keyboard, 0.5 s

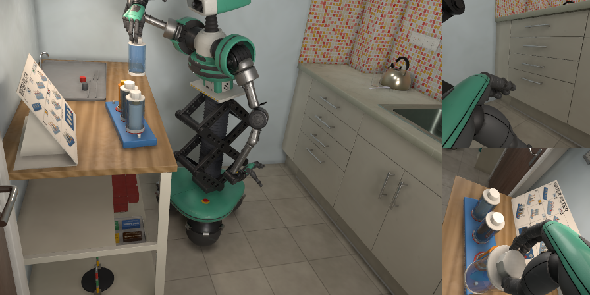R -318 364 1595, -1 100 -1, -18 -1 -98, 36, tips 15 20 124, 24 72 125, 6 71 126, -10 42 56, -22 42 51. L 342 1023 1668, 81 55 21, -11 48 -87, 96, tips 15 12 123, 21 -106 124, 4 -106 125, -13 -107 122, -28 -104 102. Base. Camera 1532, 6 47 88, 99 -12 0

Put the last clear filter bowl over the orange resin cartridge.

R> x15 B 0 -3 5.3
